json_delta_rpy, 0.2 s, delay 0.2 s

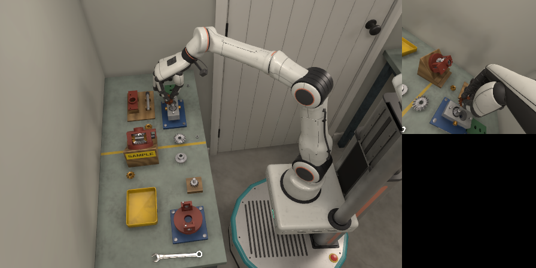R 603 -298 160, 7 2 -100, 99 8 7, 0, tips 22 52 176, 34 72 178, 9 74 178, -14 62 80, -31 59 72. Base. Camera 503 617 1147, -2 -59 -81, -100 4 0

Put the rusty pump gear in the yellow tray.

{"arm": {"position": {"x": 9.6, "y": 40.3, "z": 15.1}, "rotation": {"roll": -0.3, "pitch": 0.1, "yaw": 2.5}}}
